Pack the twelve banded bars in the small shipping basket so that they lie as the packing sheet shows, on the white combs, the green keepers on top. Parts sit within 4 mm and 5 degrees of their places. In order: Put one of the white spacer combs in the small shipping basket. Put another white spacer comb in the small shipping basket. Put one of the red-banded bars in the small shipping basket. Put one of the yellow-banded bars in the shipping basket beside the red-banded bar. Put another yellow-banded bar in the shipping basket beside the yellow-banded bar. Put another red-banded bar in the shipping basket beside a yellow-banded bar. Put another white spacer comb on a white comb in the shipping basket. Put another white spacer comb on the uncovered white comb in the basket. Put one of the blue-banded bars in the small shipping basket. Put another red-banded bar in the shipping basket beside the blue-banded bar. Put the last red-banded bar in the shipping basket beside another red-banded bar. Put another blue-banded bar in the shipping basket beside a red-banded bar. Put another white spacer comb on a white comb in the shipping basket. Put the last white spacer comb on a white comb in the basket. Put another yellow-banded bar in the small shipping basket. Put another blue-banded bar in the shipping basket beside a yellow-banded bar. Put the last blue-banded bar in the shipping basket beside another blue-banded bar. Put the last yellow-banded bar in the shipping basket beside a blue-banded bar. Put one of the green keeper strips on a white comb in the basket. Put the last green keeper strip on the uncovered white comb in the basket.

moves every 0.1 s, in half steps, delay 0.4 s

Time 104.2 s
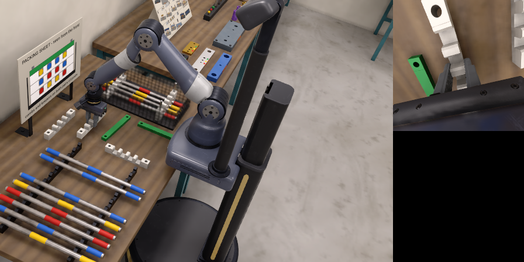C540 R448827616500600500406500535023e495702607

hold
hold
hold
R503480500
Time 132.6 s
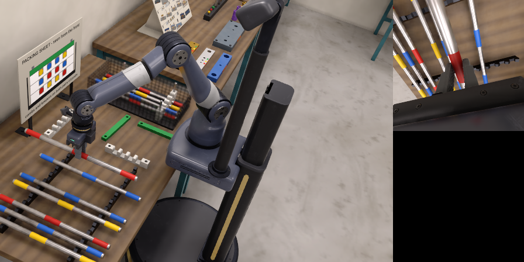C540 R455784526500600500534500594019e518684563

R536492606
R537492607
R538492605
R538494602
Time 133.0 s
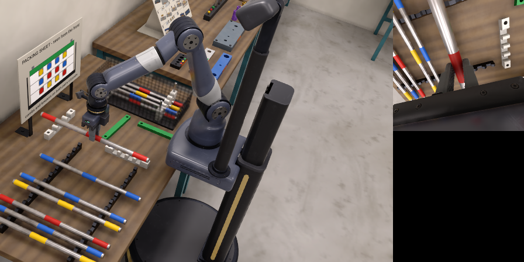C540 R462782548500600500534500594019e527675575

R538494605
R540492606
R540492606
R541494605
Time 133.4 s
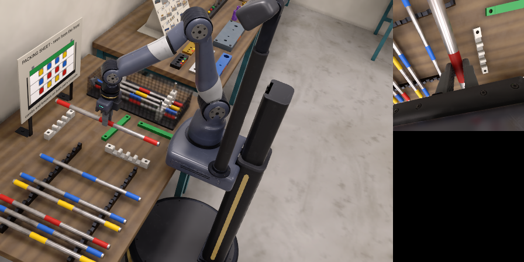C540 R470782571500600500534500594019e534670585

R542494603
R542494603
R544494604
R544494604
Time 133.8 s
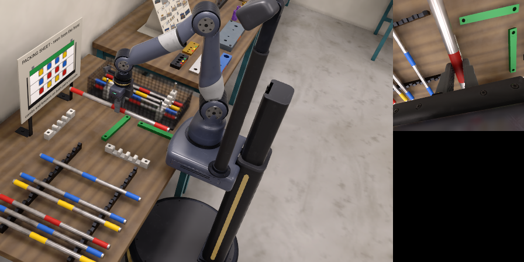C540 R479782593500600500534500594019e542668592

R547494604
R548494602
R549492601502500501500
R549494601
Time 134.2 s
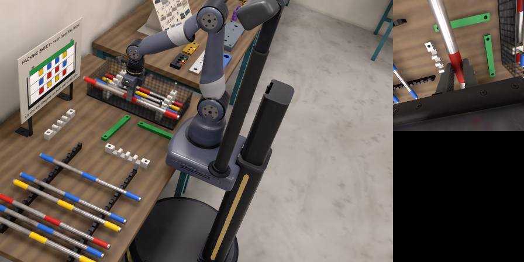C540 R488782615500600500534500594019e547666598

R550494599
R553494598
R554494597
R552494590
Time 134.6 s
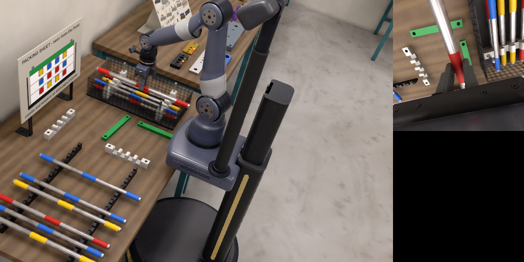C540 R498782637500600500534500594019e550666604

R548494581
R537494558
R522494535
R508494516
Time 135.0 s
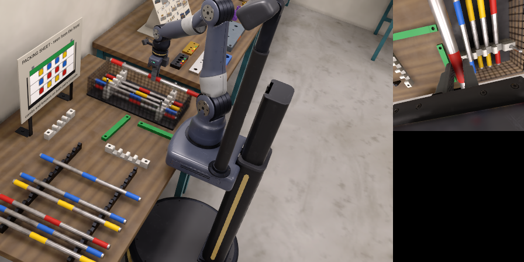C540 R509782658499600500534501594019e551667611

hold
R502494501
hold
hold
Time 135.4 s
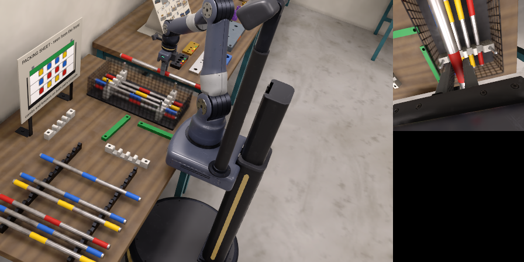C540 R517782670500600500534500594019e552669617

hold
R500494497
hold
R500494497
hold
R501494498
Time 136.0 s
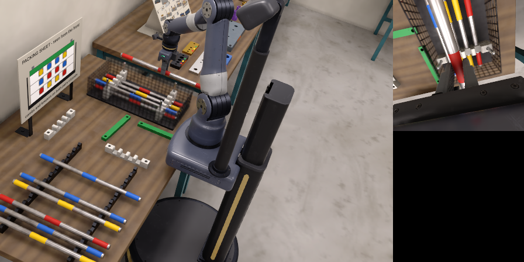C540 R517782671500600500534500594019e552669617

hold
R494496501
R479498505
R456504511
R432514516
R420528520
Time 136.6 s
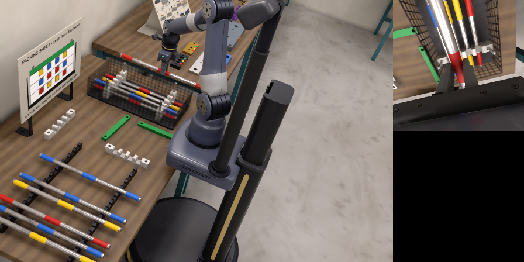C540 R517782671500600500534500594019e552669617

R420542520
R434554517
R456564511
R479564505
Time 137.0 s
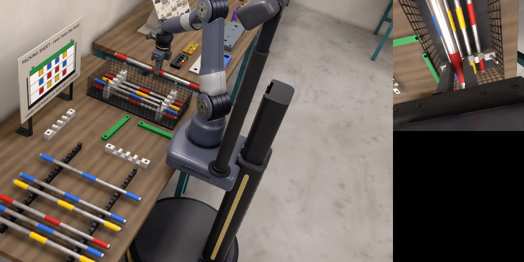C540 R508785673500600500534500594019e546672622

R494558501
R501554498
R504556498
R504554498
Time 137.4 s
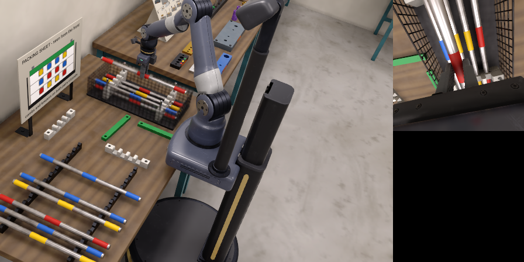C540 R494798677500600500534500594019e534680632

R503546500
R503536500
R503526500
R501512498
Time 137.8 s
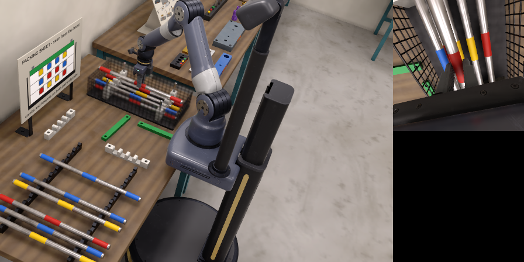C540 R492812677500600500534500594019e528687638

R501500498
R501496498
hold
hold
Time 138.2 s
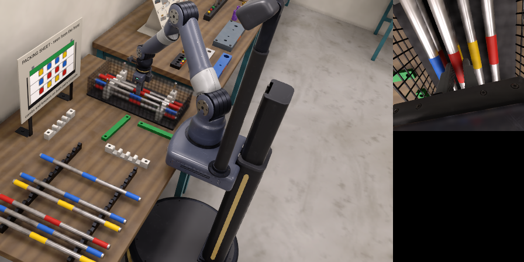C540 R493822677500600500534500594019e524693642

R501502498500500500515
R501502498500500500508
hold
hold
hold
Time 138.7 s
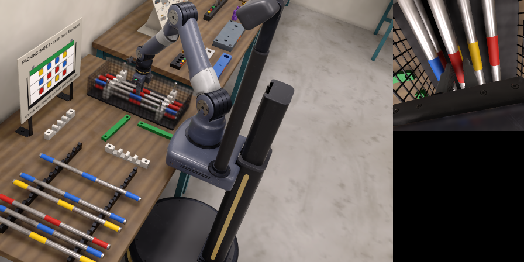C540 R493823677500600500534500594019e523694643

hold
R503480500
R501460496
R497438483
R492426463
R483430437
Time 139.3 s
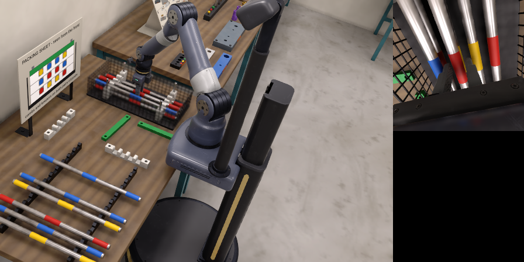C540 R493823677500600500534500594027e523694643

R477448415
R475464404
R475474400
R475480397
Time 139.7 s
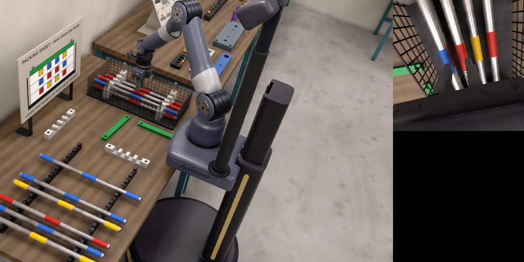C540 R492811674500600500534500594027e527686636

R472486397
R473490396
R473492396
R473494396
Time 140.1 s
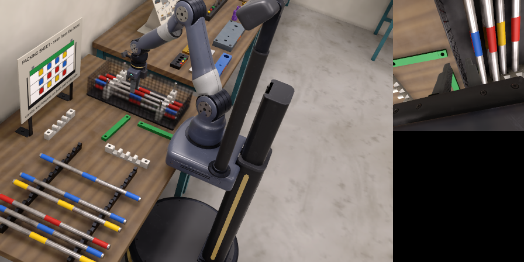C540 R486802654500600501534499594027e529678622

R473496396
R473498396
R474500398
R472500397
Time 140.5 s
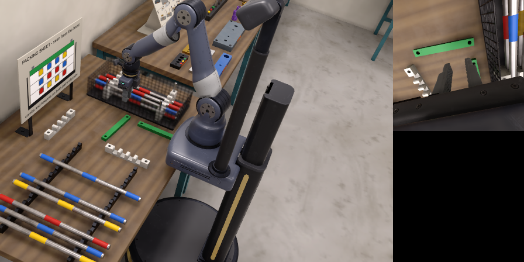C540 R480800631500600501534499594027e528675610

R472500397
R473500396
R473500396
R472500397
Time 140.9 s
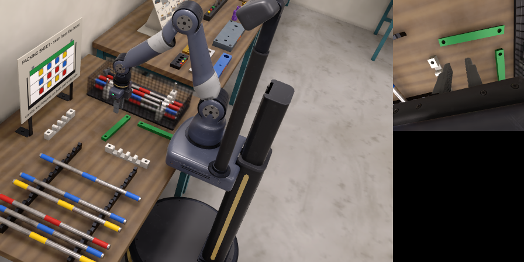C540 R474800609500600501534499594027e525675600

R472500397
R474498398
R474500398
R472500397
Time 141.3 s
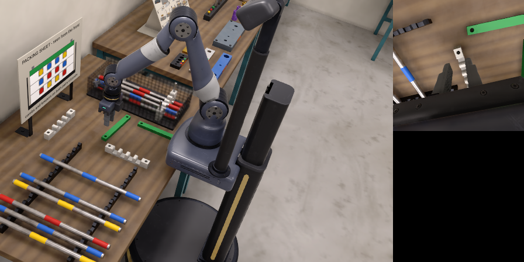C540 R469800589500600501534499594027e522676589

R474500398498500499500
R474498398
R475498397
R475498400
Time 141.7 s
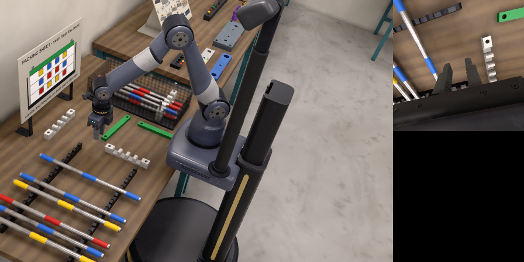C540 R462800564500600501534499594027e518680579

R474500398
R474500398
R475498400
R475498400
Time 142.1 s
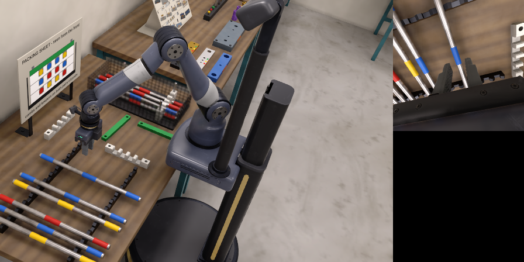C540 R456800541500600501534499594027e514686567

R474500398
R474500398
R475498400
R476498405
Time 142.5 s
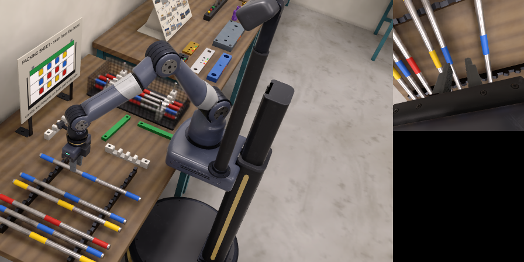C540 R450800519500600501534499594027e510695556

R479500419
R485500441
R493498465
R496496485
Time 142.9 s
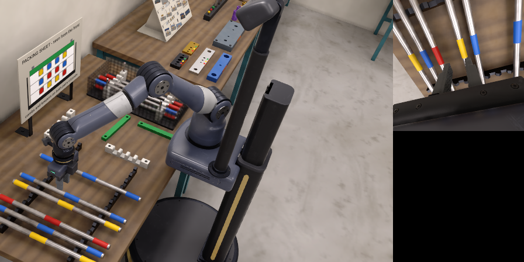C540 R444800497500600501534499594027e506709544

hold
hold
hold
hold
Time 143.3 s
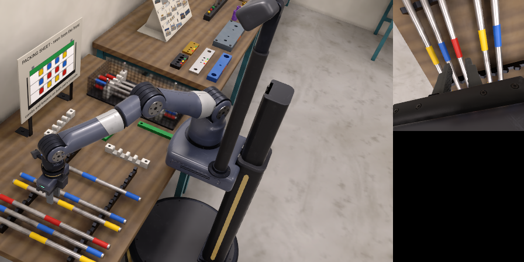C540 R440800483500600501535499594027e503723536

hold
R503498502
hold
R502498504
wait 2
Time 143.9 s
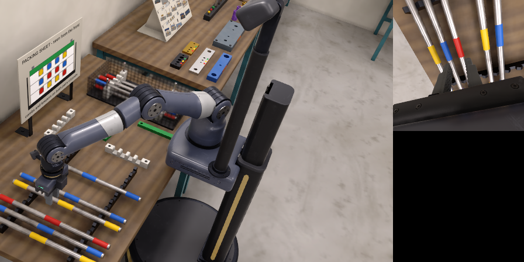C540 R440800482500600501535499594027e503724536

R502512501500500500504
R502532501
R503560502
R503580502
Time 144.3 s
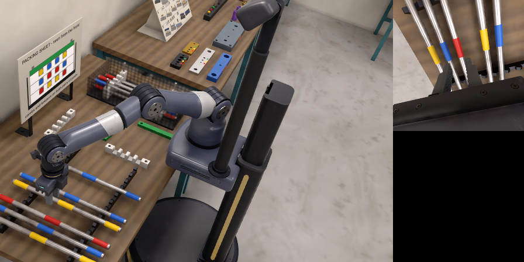C540 R440800483500600501535500594027e503723536

R502582501
R502574501
R502562501
R503550502
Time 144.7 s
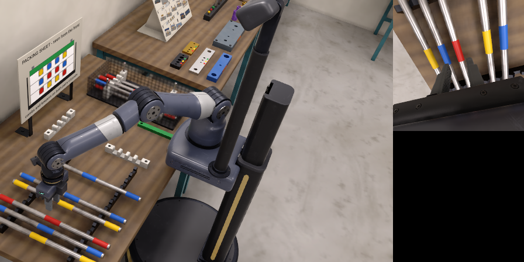C540 R440809483500600501535499594031e502726536

R502536501
R502524501
R502512501
hold
